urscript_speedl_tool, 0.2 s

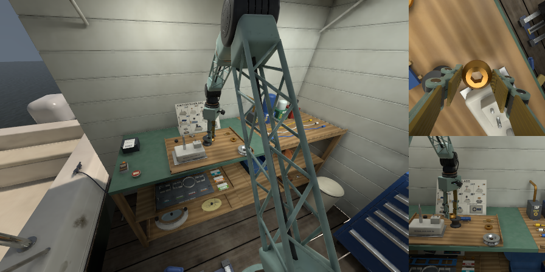R 51 562 843, 1 100 1, -34 1 -94, 56. Base. Camera 722, 0 55 83, 100 0 0

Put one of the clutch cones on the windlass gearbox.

speedl(in_tool([-0.151, 0.093, -0.151, -0.01, -0.01, -0.31]), a=5)
rq_move(191)
set_base([0.000, 0.000, 0.00])
